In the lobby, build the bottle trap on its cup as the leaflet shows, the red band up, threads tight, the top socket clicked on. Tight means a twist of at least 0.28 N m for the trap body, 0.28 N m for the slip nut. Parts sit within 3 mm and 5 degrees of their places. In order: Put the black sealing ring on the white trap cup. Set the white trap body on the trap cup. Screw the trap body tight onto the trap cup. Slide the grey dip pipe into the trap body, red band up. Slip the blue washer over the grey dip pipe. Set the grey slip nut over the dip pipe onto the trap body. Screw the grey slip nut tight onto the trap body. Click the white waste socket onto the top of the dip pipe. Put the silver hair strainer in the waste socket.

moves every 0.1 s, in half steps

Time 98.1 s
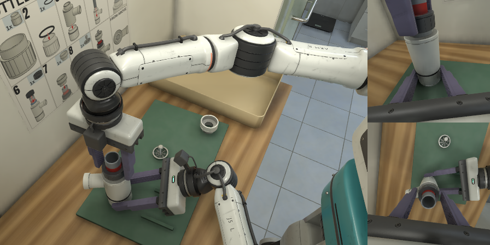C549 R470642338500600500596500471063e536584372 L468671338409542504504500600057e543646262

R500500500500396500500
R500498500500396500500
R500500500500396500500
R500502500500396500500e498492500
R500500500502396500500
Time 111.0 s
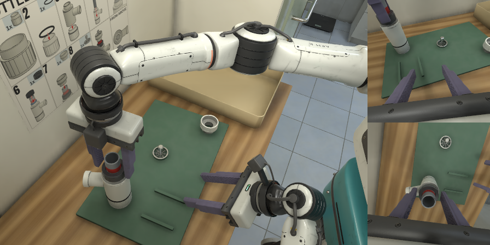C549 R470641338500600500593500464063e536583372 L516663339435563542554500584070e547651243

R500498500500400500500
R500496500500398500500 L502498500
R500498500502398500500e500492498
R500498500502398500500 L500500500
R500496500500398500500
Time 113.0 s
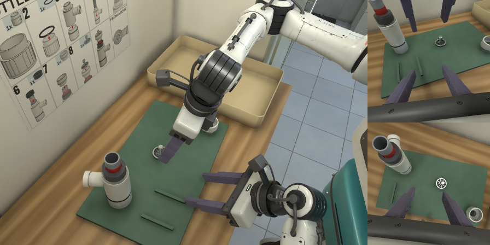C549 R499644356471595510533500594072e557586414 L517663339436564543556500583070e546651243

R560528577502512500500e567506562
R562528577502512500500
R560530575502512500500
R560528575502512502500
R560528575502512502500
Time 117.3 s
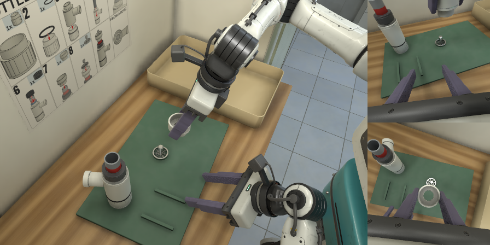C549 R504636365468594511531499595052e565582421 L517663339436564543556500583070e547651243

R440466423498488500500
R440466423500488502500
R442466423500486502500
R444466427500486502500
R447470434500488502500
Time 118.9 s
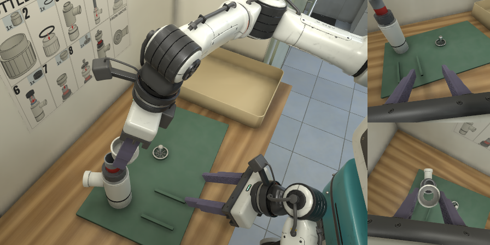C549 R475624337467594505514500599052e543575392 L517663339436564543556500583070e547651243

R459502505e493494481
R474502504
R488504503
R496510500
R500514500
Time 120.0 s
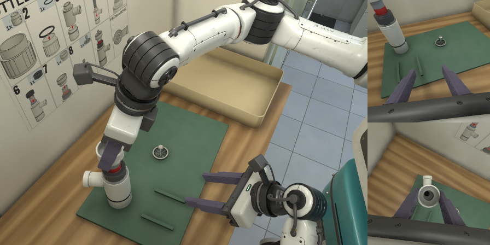C549 R468627338466594505514500599052e542576389 L517663339436564543556500583070e547651243

R502518500500500498500
R502526500
R500534500500500496500
R500534500498500494500
R504538500499500492500
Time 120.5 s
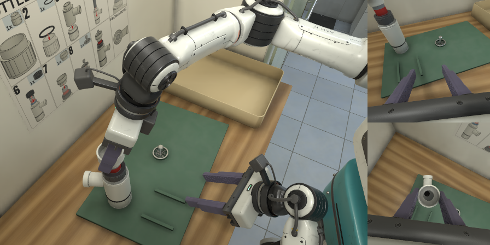C549 R468629338466594505514500599052e541578389 L517662339436564543556500583070e547651243

R502542502
R502544502501500492500
R502540500
hold
hold
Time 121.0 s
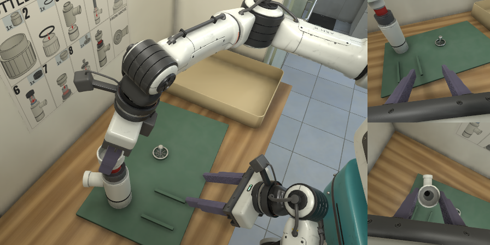C549 R468631338467594505515500599052e541578389 L517663339436564543556500583070e547651243

hold
R502520502500500496500
R500504502500500500500
R500496502500500502500
R500490500
hold
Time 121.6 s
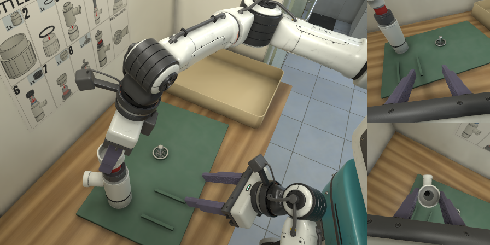C549 R469630338466594505515500599052e542578390 L517663339436564543556500583070e546651243

hold
R498504500
R500510500
R500508500
hold
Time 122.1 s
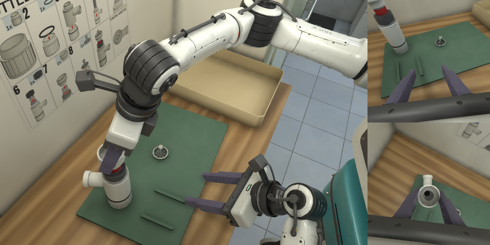C549 R468630338466594505515500599052e541578390 L517663339436564543556500583070e546651243

hold
R500502500500500500517
hold
hold
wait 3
R500498500
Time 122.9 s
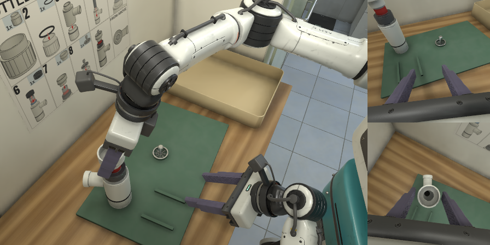C549 R468631338466594505515500599069e541579390 L517663339436564543556500583070e547651243

R504486500
R510470501500500500466
R522444504
R533426513502498502500
R540426531502498506500e527458540
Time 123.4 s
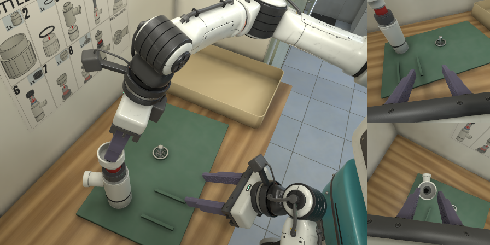C549 R473619339465593505514500599036e543573392 L517663339436564543556500583070e547651243

R546436550501498508500e539468561
R553460568501500510500
R556486575501500510500
R556508577501498510500
R554526573501498510500
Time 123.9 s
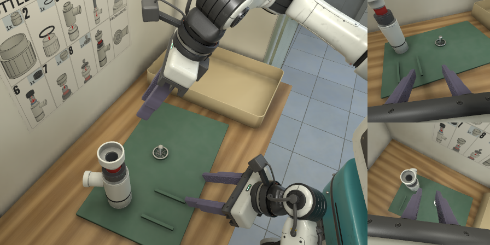C549 R487610357455589506513500599035e558572413 L517663339436564543556500583070e547651243

R545552562501498510500
R536574547501498508500
R525588534501500508500
R518592528503500510500
R513596519503498510500e540538527
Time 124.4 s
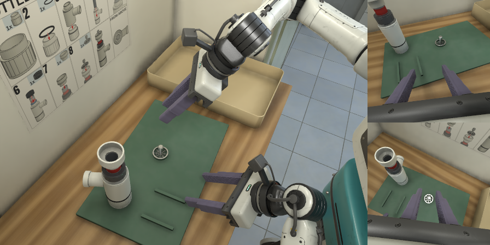C549 R497630369446584506511500599035e574584428 L517663339436564543556500583070e547651243

R507598513501498510500
R503594508501498510500
R504588506501498510500
R504566504501500508500
R504540504500500506500
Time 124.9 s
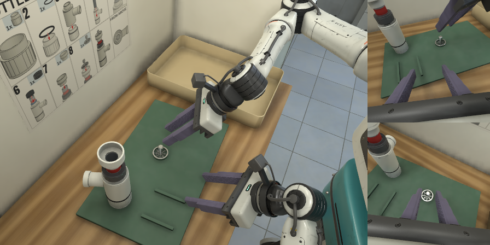C549 R498654372438578507510500599035e580595430 L517663339436564543556500583070e547651243

R500518502
hold
R500500500
hold
R500502500
R494512500
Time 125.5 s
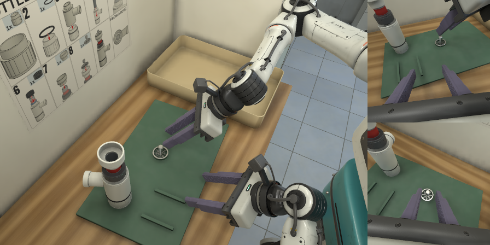C549 R498657372437578506510500600035e581596431 L517663339436564543556500583070e547651243

R488524501
R482534501
R480540502
R482536501
R486528501
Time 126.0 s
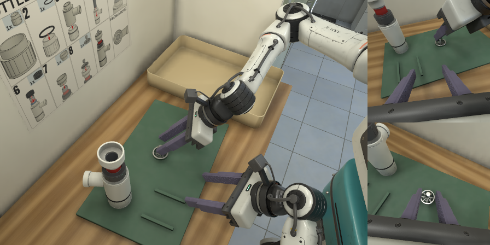C549 R493666372437578506510500600035e578600429 L517663339436564543556500583070e547651243

R492516499
R498506500
hold
R500498500502500500464
hold
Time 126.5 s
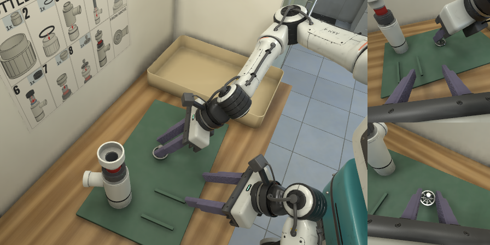C549 R492668372437578507510500600035e577601428 L517663339436564543556500583070e547651243

R500500500
hold
hold
hold
R500498500
R500486500
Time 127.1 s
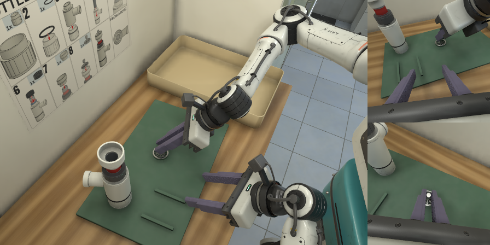C549 R492667372437578507510499600013e577601428 L517663339436564543556500583070e547651243

R500466498
R498438496
R496416496
R496402494
R498398494
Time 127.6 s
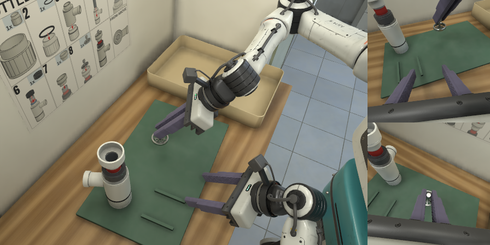C549 R492649371437577507510499600013e577594429 L517663339436564543556500583070e547651243

R499398492e490450499
R497398492
R495398488
R493402481498500500500
R485414461
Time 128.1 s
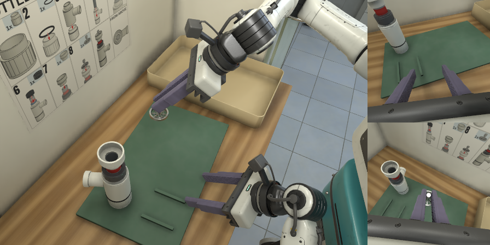C549 R491621368437578506510500600013e573581427 L517663339436564543556500583070e546651243

R479432438500500500500
R473460418
R467484407
R467498407
R471506413e445486431
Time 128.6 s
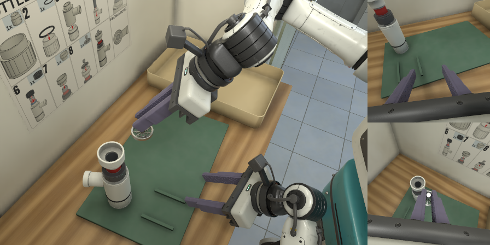C549 R484611346438578507510499599013e554574410 L517663339436564543556500583070e546651243

R481512436
R489516463
R495512486
R498504496
hold
hold
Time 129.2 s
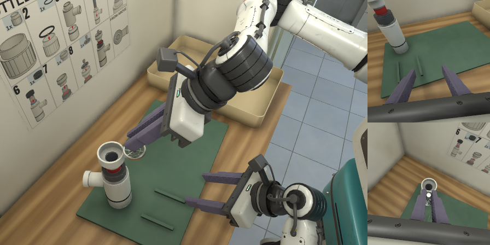C549 R481614336437578506510500600013e549573402 L517663339436564543556500583070e547651243

R484502503
R465504505
R453504506
R451504506
R464504503
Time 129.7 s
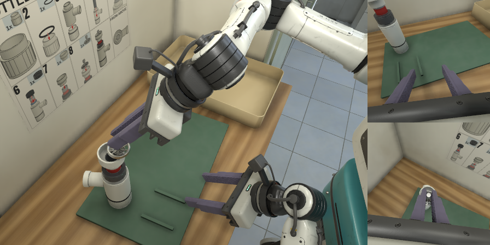C549 R473615337438578506510500600013e547574400 L517663339436564543556500583070e547651243

R478502502
R490504501
R496510500
R500514500
R500514500
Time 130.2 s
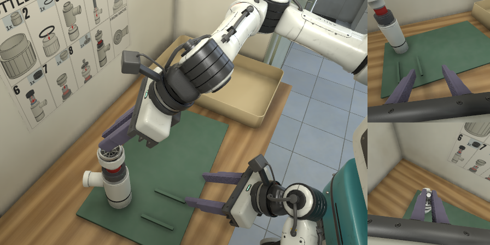C549 R468617338437578506510500600013e546576399 L517663339436564543556500583070e547651243

R500520500
R502524500500500500517
R502516500
hold
hold
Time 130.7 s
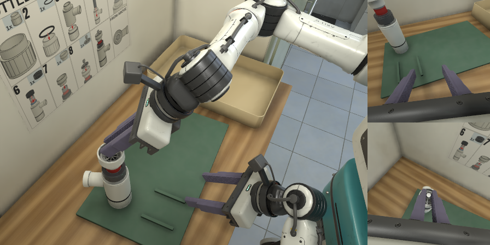C549 R468621338437578506510500600014e546578399 L517663339436564543556500583070e547651243

hold
hold
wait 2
R504486500
R510470499500500500540
R528454496500494500540
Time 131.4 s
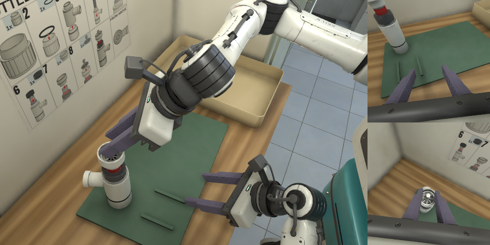C549 R469619338437578506510500600030e546576399 L517663339436564543556500583070e547651243

R547446494500488502540
R559454491500480506540
R567468487499472510540
R569476486499470510540
R565480487499472508521
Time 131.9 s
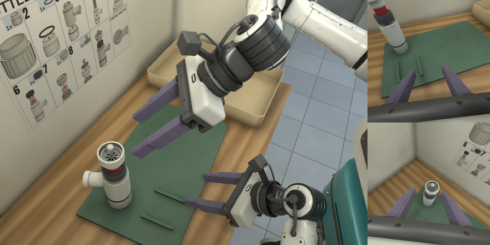C549 R486607335432573492489500599072e554574410 L517663339436564543556500583070e547651243

R549486490500478506500
R531492494500486502500
R514496497500494500500
R504500498
R500502500500500500500
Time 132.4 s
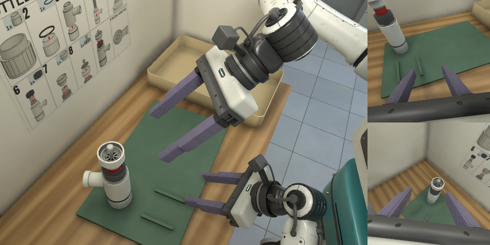C549 R494605333431571484478500597090e559574415 L517663339436564543556500583070e547651243

hold
hold
hold
hold
hold
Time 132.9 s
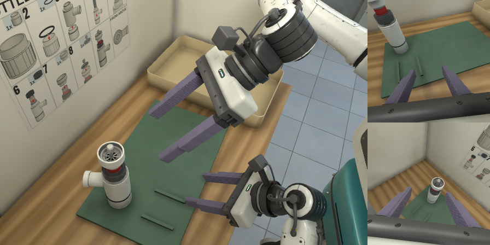C549 R494605333431571484477500597090e559574415 L517663339436564543556500583070e547651243

hold
hold
hold
hold
hold
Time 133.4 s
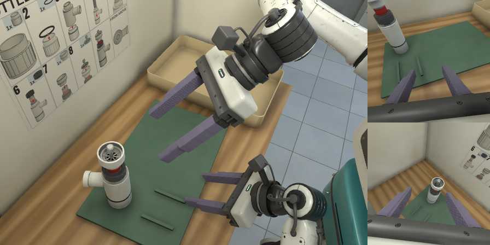C549 R494605333431571484477500597090e559574415 L517663339436564543556500583070e547651243

done
